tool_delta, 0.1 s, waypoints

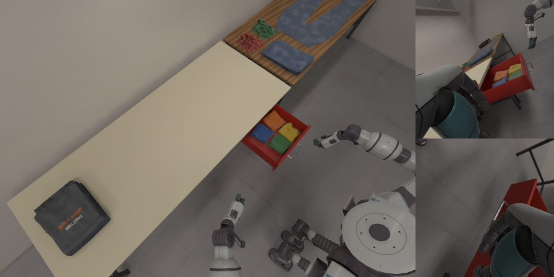R 870 1406 664, -1 80 60, -76 39 -52, 24, tips 22 36 153, 30 81 154, 6 80 154. L 193 1242 165, 15 93 34, -38 37 -85, 44, tips 21 -25 153, 30 -90 154, 6 -90 154. Base. Camera 2178, 2 90 43, 100 -2 0

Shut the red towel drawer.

R485516565498479510491t500504500i500495500m500493501 L499500500500501500501t500500500i500500500m500500500 B500500500
